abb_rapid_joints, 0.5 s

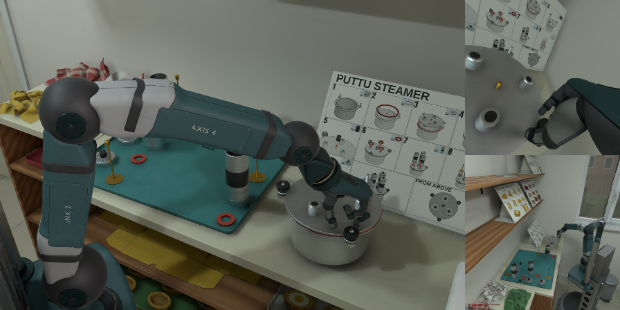R joints 16 4 108 30 0, 563 -128 135, 0 0 -100, 96 -27 0, 17, tips 18 25 124, 15 71 126, 7 43 74. Torso joints 474. Base. Camera 60 -690 781, 35 75 -56, 90 -43 -2
MoveAbsJ [16.0,4.2,108.1,30.4,-0.2], vmax, fine, tool0;
g_MoveTo 17.0;
Set_thumb [18.1,25.1,124.4];
Set_index [15.1,70.9,125.6];
Set_middle [6.5,43.3,74.4];
Set_torso [474.3];
Set_base [0.0,0.0,0.0];

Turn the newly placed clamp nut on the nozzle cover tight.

MoveAbsJ [18.9,3.9,108.3,30.9,-0.4], vmax, fine, tool0;
g_MoveTo 18.9;
Set_thumb [16.0,23.2,124.5];
Set_index [14.9,71.3,125.5];
Set_middle [6.5,43.3,74.5];
Set_base [-0.1,0.0,0.0];
